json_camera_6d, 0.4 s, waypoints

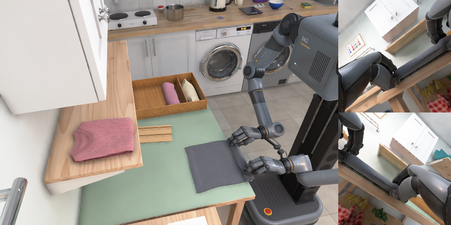R 312 153 1136, -78 58 25, -59 -55 -59, 5, tips 17 38 122, 25 61 125, 6 58 124, -14 43 56. L 343 254 1012, -79 54 29, 59 54 60, 7, tips 17 -37 122, 25 -60 124, 6 -60 123, -14 -43 56. Base. Camera 1699, -5 -77 -64
{"right": {"position": [0.312, 0.153, 1.136], "rotation": [0.207, 0.607, -0.767, -0.593, -0.546, -0.592], "gripper": 0.005, "thumb": [0.017, 0.038, 0.122], "index": [0.025, 0.061, 0.125], "middle": [0.006, 0.058, 0.124], "ring": [-0.014, 0.043, 0.056]}, "left": {"position": [0.343, 0.254, 1.012], "rotation": [-0.166, -0.648, 0.744, 0.591, 0.538, 0.601], "gripper": 0.007, "thumb": [0.017, -0.037, 0.122], "index": [0.025, -0.060, 0.124], "middle": [0.006, -0.060, 0.123], "ring": [-0.014, -0.043, 0.056]}, "base": [0.000, 0.000, 0.000]}

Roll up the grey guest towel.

{"right": {"position": [0.311, 0.144, 1.129], "rotation": [0.204, 0.606, -0.769, -0.737, -0.422, -0.528], "gripper": 0.000, "thumb": [0.019, 0.047, 0.119], "index": [0.024, 0.052, 0.122], "middle": [0.006, 0.053, 0.122], "ring": [-0.013, 0.041, 0.057]}, "left": {"position": [0.341, 0.246, 1.004], "rotation": [-0.173, -0.648, 0.742, 0.735, 0.417, 0.535], "gripper": 0.000, "thumb": [0.018, -0.045, 0.120], "index": [0.025, -0.056, 0.122], "middle": [0.006, -0.056, 0.122], "ring": [-0.013, -0.042, 0.057]}, "base": [0.000, 0.000, 0.000]}
